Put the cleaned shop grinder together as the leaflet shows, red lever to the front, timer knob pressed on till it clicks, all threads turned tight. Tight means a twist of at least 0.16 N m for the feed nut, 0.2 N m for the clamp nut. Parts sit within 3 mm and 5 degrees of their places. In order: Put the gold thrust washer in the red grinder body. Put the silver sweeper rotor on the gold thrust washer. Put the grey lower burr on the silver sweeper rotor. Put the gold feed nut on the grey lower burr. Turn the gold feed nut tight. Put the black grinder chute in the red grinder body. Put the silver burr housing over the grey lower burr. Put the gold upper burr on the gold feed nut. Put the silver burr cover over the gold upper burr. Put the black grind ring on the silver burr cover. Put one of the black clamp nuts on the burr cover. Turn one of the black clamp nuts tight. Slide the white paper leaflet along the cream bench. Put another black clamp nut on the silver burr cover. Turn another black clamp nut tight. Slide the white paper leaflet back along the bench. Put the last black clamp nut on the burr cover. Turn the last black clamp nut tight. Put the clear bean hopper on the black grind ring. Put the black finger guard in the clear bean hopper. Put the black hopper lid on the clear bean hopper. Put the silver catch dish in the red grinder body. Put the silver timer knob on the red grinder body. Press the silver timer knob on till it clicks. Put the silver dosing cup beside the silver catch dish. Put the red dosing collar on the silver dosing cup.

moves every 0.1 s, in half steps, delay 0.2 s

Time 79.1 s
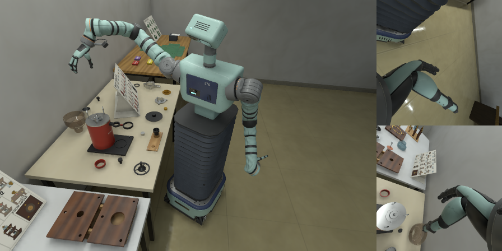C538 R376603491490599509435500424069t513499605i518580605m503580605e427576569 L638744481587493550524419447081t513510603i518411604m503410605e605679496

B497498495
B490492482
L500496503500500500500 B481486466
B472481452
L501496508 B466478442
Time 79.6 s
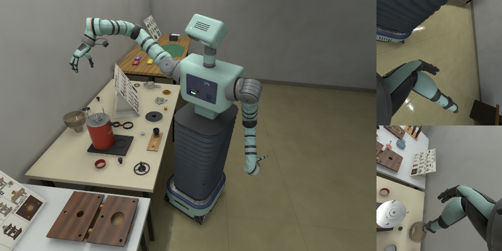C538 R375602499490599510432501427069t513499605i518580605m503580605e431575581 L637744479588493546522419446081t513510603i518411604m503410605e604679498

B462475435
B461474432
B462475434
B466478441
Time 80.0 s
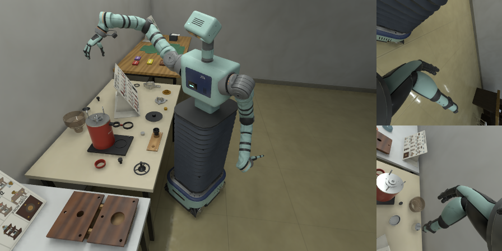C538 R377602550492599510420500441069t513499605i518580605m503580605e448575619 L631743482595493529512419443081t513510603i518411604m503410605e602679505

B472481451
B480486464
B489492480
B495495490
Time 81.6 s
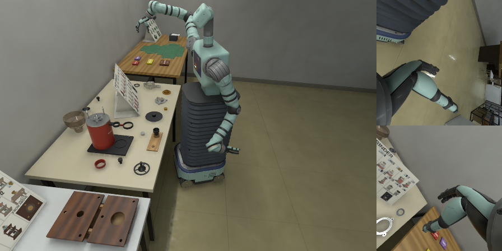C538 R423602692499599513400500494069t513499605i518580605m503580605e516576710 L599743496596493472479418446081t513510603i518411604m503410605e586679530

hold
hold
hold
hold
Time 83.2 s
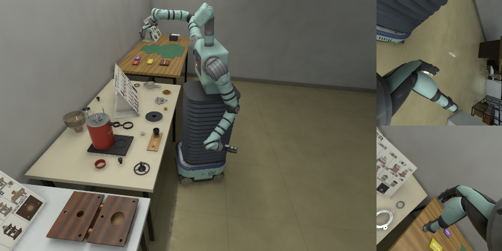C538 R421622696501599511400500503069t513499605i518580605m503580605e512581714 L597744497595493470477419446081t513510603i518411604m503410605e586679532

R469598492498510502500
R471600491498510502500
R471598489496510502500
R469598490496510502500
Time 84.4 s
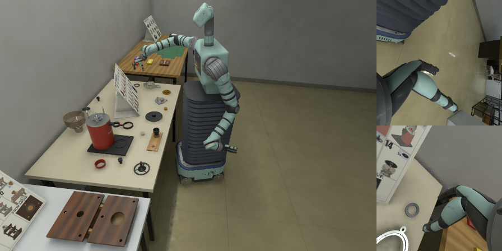C538 R399690690502600502403501525069t513499605i518580605m503580605e487629709 L597743497595493470477419446081t513510603i518411604m503410605e586679532

R475590493498508502500
R485576494
R496556498
R500528500502502502500
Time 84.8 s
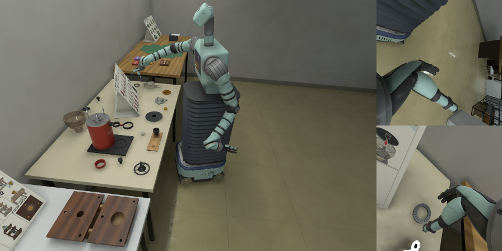C538 R393712688501600499405501531069t513499605i518580605m503580605e481642700 L597743497595493470477419446081t513510603i518411604m503410605e586679532

hold
R502496500
hold
hold
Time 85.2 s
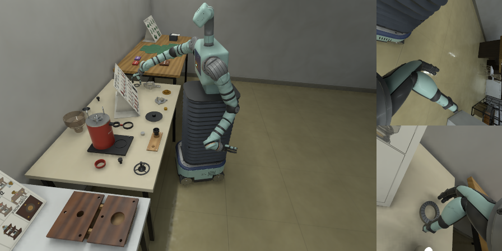C538 R393718688500600500405500532069t513499605i518580605m503580605e481645698 L597743497595493470477419446081t513510603i518411604m503410605e586679532

hold
R500496500
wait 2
R502494500
hold
R502496500
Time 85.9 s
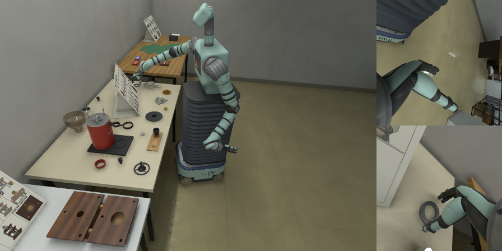C538 R392718689500600500405500532069t513499605i518580605m503580605e481645698 L597744497595493470477419446081t513510603i518411604m503410605e586679532

R500504500
R500514500
R500520500
R500522502
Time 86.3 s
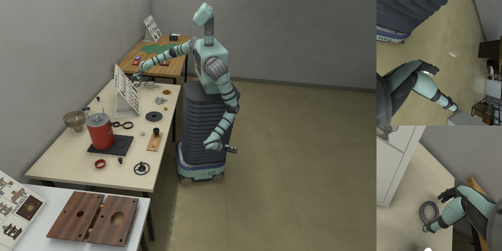C538 R392719689500600500405500532069t513499605i518580605m503580605e480646697 L597744497595493470477419446081t513510603i518411604m503410605e586679532

R500516500
hold
hold
Rm501501500
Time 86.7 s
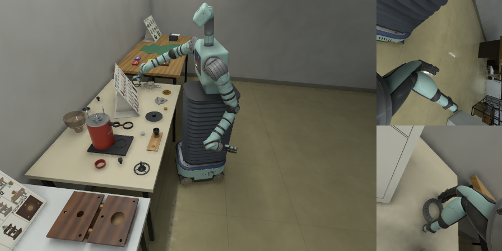C538 R392723689500600500405500532069t513499605i518580605m503580605e480648695 L597744497595493470477419446081t513510603i518411604m503410605e586679532

hold
Rt500504500i500495500m501495500
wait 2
Rt499503500i500495500m500495501
Rt499504500m500495501
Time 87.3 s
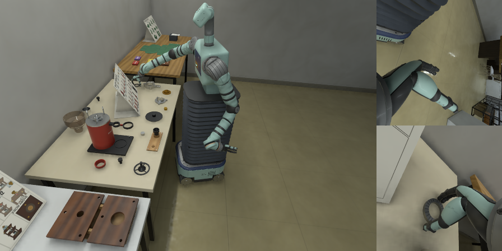C538 R392724689500600500405500532062t513502605i518576605m504577605e480648695 L597744497595493470477419446081t513510603i518411604m503410605e586679532

Ri500495500m500495500
R504500500t500503500i500495500m500495500
Rt500498500i500495500m500495500
Ri499500500m500495500
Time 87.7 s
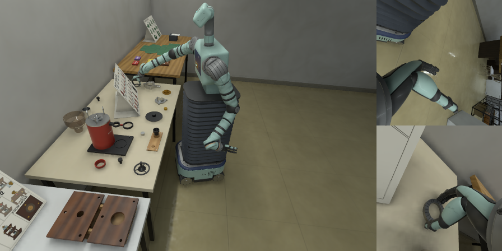C538 R392723689500600500405500532055t512505605i518571605m504574605e480648695 L597744497595493470477419446081t513510603i518411604m503410605e586679532

Rm500495500
Rm500495500
Rt500499500i500501500m500495500
Rm500500501
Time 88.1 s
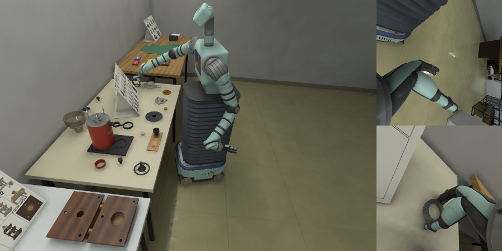C538 R392723689500600500405500532055t512503605i517571605m504570605e480648695 L597744497595493470477419446081t513510603i518411604m503410605e586679532

Rt501505500i500496500m500499500
Rt501511500i500493500m500497500
Rt501514499i500491499m500496499
Rt500512500m500495499
R502498500t500513499i500490499m500493499
R502484500i500489499m500493499
R502456498t500514499
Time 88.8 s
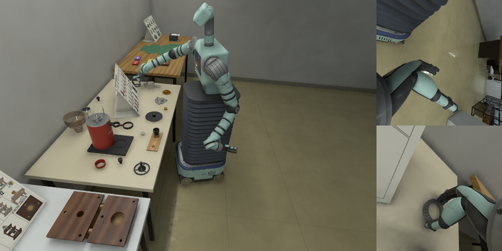C538 R392723689500600500405500532051t513505605i518569605m503569605e480648695 L597744497595493470477419446081t513510603i518411604m503410605e586679532

R504428485500494500500
R512410466500484500500
R515402454500480500500e508444535
R512402448500478500500
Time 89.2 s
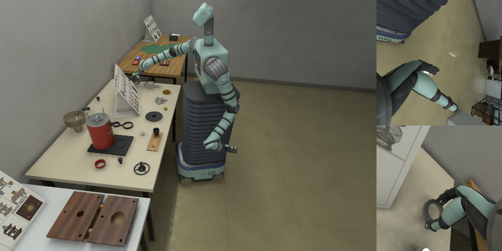C538 R393710685500600501404500527051t512505604i518568605m503568605e482641701 L597743497595493470477419446081t513510603i518411604m503410605e586679532

R512404444500478498500
R509402443498478498500
R507404439498478498500
R505406435500478498500
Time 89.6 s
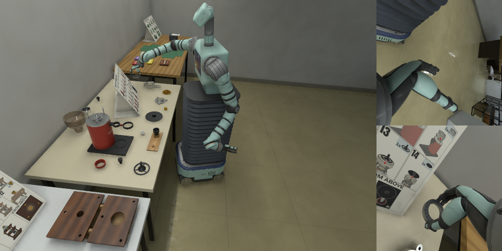C538 R395690674500600500401500511051t512505604i518568605m503568605e482630706 L597743497595493470477419446081t513510603i518411604m503410605e586679532

R502408433500478500500
R500408432498478500500
R498408434498478498500
R496408434500478498500
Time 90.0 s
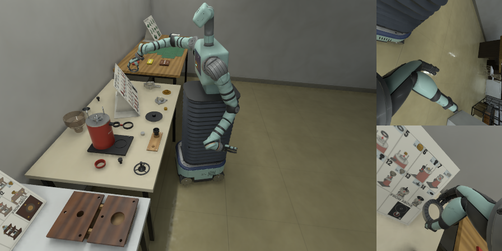C538 R395670659500600500400500494051t512505604i518568605m503568605e479623705 L597743497595493470477419446081t513510603i518411604m503410605e586679532

R495408436500478500500
R495408438500478500500
R496418444500480500500
R495438454498486500500
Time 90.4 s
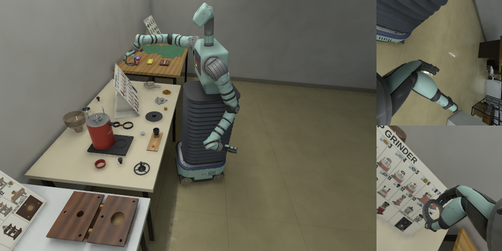C538 R394651646500600501403500478051t512505604i518568605m503568605e471617699 L597743497595493470477419446081t513510603i518411604m503410605e586679532

R497460472498492500500
R501480488
R502494498
hold
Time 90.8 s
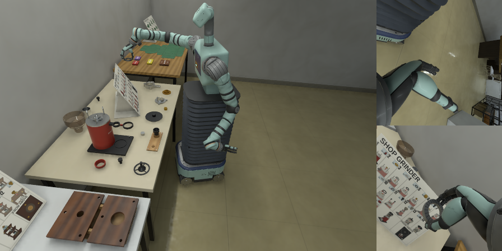C538 R393642639501600500404500471051t512505604i518568605m503568605e468614695 L597744497595493470477419446081t513510603i518411604m503410605e586679532

hold
R502496500
Rt502515499i499491499
B501504500
B503511500
B505518500
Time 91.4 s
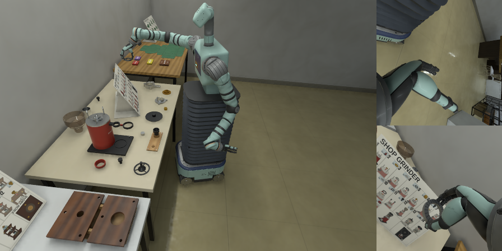C538 R393642639500600500404500471051t513505604i518568605m503568605e467614695 L597743497595493470477419446081t513510603i518411604m503410605e586679531

B507525499
B509532499
B510539500
B512545500
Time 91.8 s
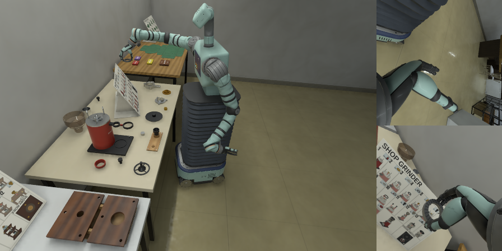C538 R392642630500600500404500471051t513505604i518568605m503568605e466614683 L596743487595493470477419447081t513510603i518411604m503410605e585679519

B514550499
Rt500515499 B515555499
B516559499
B517562499
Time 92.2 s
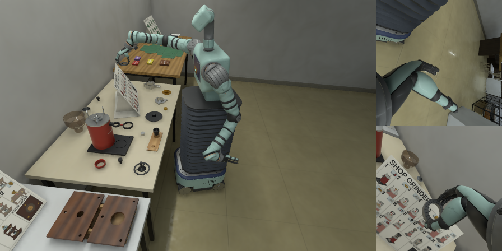C538 R390642608500600500404500471051t513505604i518568605m503568605e464614661 L593743466595493469477419447081t513510603i518411604m503410605e582679497

B518564499
B518566499
B518567499
B518567499
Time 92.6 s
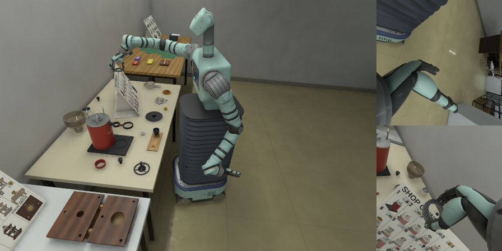C538 R386642580500600500404500471051t513505604i518568605m503568605e461614632 L589743437595493469477419447081t513510603i518411604m503410605e578679467

B518566499
B518564499
Rt499515499 B517561499
B516558499
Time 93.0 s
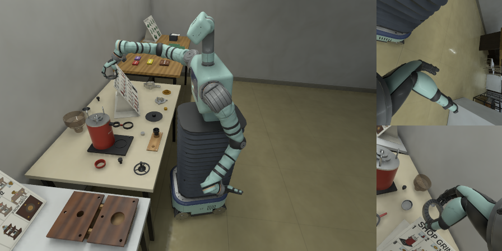C538 R383642549500600500404500472051t513505604i518568605m503568605e458614602 L586744405595493469477419447081t513510603i518411604m503410605e575679437

B515554499
B513549499
B511543500
B510537500
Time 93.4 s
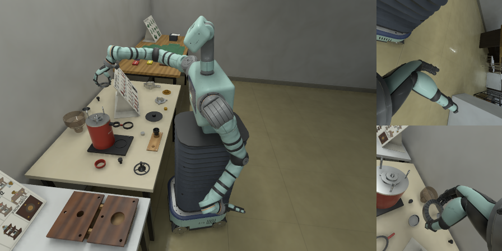C538 R380642523500600500404500472051t512505604i518568605m503568605e455614577 L582744379595493469477419447081t513510603i518411604m503410605e572679412

B508530499
B506524499
B505517500
B503509500
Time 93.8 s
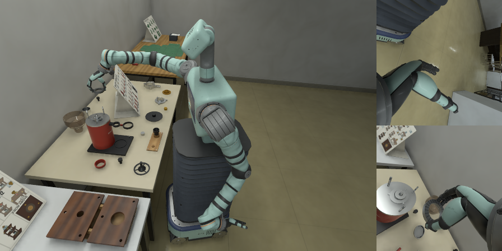C538 R378642507500600500404500472051t512505604i518568605m503568605e454614563 L580744363595493468476419446081t513510603i518411604m503410605e570679397

hold
hold
hold
hold
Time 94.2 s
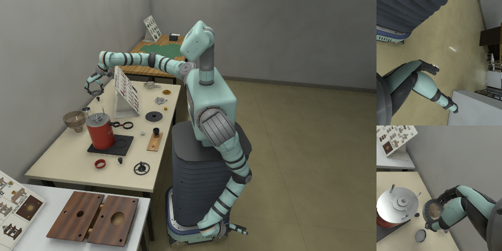C538 R377642504500600500404500472051t512505604i518568605m503568605e453614560 L579744359595493468476419447081t513510603i518411604m503410605e569679395

hold
R503510477500494500500t502515499
R505526459500488500500
R505540443500482500500
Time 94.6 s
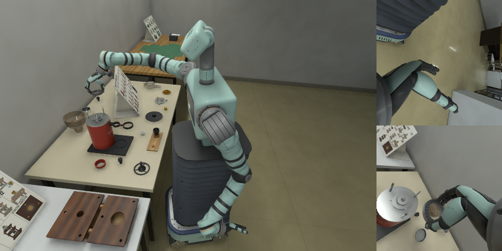C538 R378642504500600500404500471051t512505604i518568605m503568605e453615559 L579743360595493468476419447081t513510603i518411604m503410605e569679395

R505548431500478502500
R505552431500478502500
R506552439500482500500
R505548465500490500500
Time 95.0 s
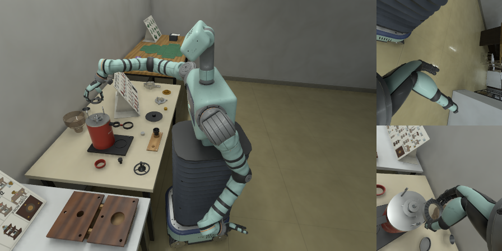C538 R378653491500600500409500458051t513505604i518568605m503568605e448622553 L579743360595493468476419447081t513510603i518411604m503410605e569679395

R505540489
R504522499
hold
hold
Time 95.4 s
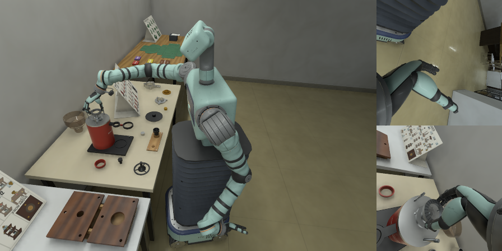C538 R379663484500600500412501452051t513505604i518568605m503568605e448627550 L579744360595493468476419447081t513510603i518411604m503410605e569679395

Rt500515499m501495499
hold
R498502502500500502500
R495508507
R497512504
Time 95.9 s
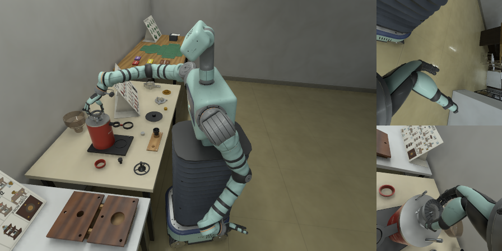C538 R378664485500600500412500452051t512505604i518568605m504568605e448628550 L579744360595493468476419447081t513510603i518411604m503410605e569679395

R500514500
R502518500
R504520499
R504512499
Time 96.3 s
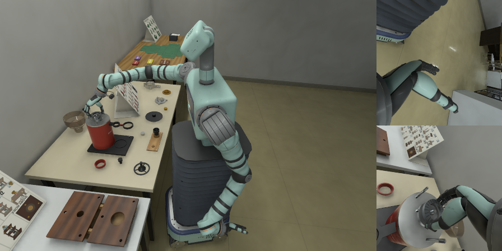C538 R377668485500600500412500452051t512505604i518568605m504568605e448630550 L579744360595493468476419447081t513510603i518411604m503410605e569679395

hold
R502496500
hold
Rt500511500i500493500m500496500
Rt500504500i500498500m500499500
Rt500499500i500501500m500501500
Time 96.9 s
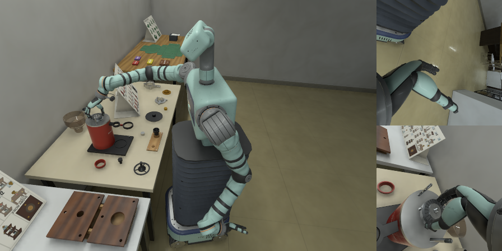C538 R378670485499600500412500452052t512504604i518568605m504569605e449631550 L579744360595493468476419447081t513510603i518411604m503410605e569679395

Rt500499500i500501500m500501500
Rt500498500i500502500m500502500
Rt500498500i500502500m500502500
Rt500495500i500507500m500507500
Rt500494500i500509500m500509500
Rt500497500
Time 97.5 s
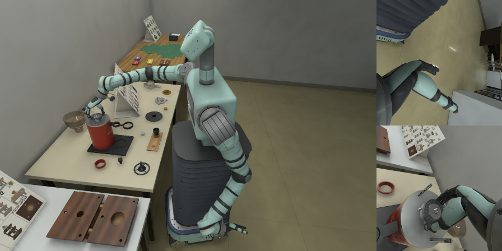C538 R378670485499600500412500452059t512501604i518572606m504572605e449631550 L579744360595493468476419447081t513510603i518411604m503410605e569679395

Rt501500500
R502492500
R502470500
R503444504t500501500
